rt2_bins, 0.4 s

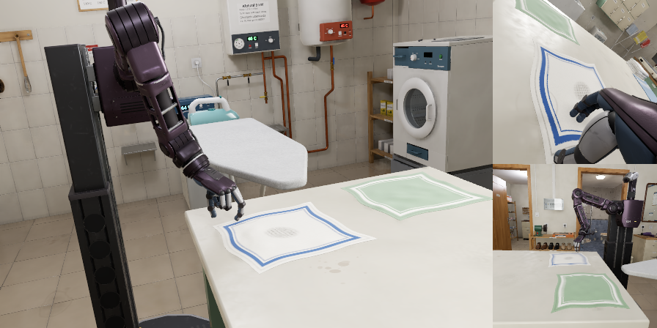R 211 -438 34, 0 0 -100, 80 -60 0, 48, tips 13 9 105, 20 70 105, 5 70 105, -8 34 55, -18 33 50. Camera 39 -1390 425, 23 93 -27, 96 -26 -9

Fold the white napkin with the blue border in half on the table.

0 128 128 112 128 128 128 101 128 128 128 128 128 128 128 128 128 128 128 128 128 128 128
